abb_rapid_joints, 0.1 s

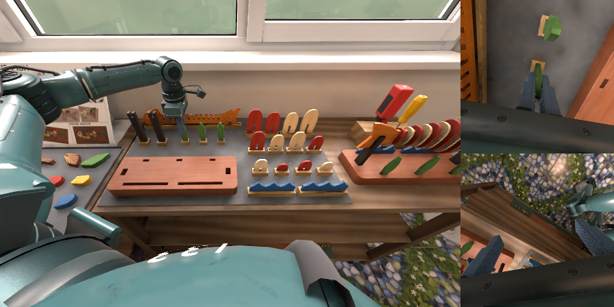R joints 143 83 -111 118 -68 115 -31, 312 -380 985, 1 0 -100, -94 35 -1, 110. L joints 94 60 -97 85 92 -86 -43, 501 384 799, -1 0 -100, -92 -39 0, 7. Torso joints 243. Base. Head 22 45. Camera 105 31 1174, 66 27 -71, 38 -93 0
T_ROB_R: MoveAbsJ [143.0,82.8,-110.5,118.0,-68.5,114.7,-30.9], vmax, fine, tool0;
T_ROB_R: g_MoveTo 110.0;
T_ROB_L: MoveAbsJ [93.6,60.1,-97.3,84.6,92.2,-86.5,-43.0], vmax, fine, tool0;
T_ROB_L: g_MoveTo 7.0;
Set_torso [243.4];
Set_base [0.0,0.0,0.0];
Set_head [22.3,44.9];

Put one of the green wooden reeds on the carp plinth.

T_ROB_R: MoveAbsJ [143.0,82.9,-110.5,118.1,-68.5,114.7,-30.9], vmax, fine, tool0;
T_ROB_L: MoveAbsJ [94.6,60.2,-96.8,84.7,92.5,-87.8,-43.0], vmax, fine, tool0;
T_ROB_L: g_MoveTo 0.0;
Set_base [-0.2,0.0,0.0];
